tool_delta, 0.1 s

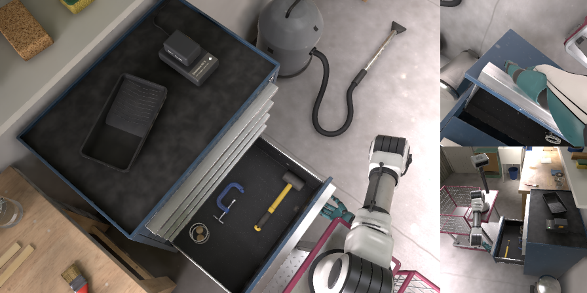R 393 1434 257, -77 -11 63, -8 99 7, 0, tips 64 95 79, 23 80 105, 4 84 111, -13 78 105. Camera 1673, -1 95 32, 100 1 0

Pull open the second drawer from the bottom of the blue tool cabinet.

R500504500498500500500t500500500i500500500m500500500r500500500
